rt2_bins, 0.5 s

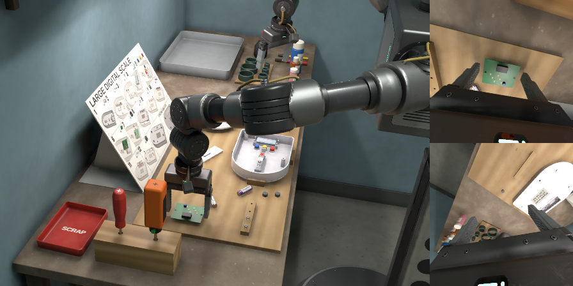R 450 -291 199, 11 -9 -99, 64 77 0, 110. L 571 359 43, 0 0 -100, 100 1 0, 90. Base. Camera 311 1420 936, 16 -83 -53, -98 -21 5

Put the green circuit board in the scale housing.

0 128 128 128 128 128 128 0 128 128 119 128 128 128 140 128 128 128
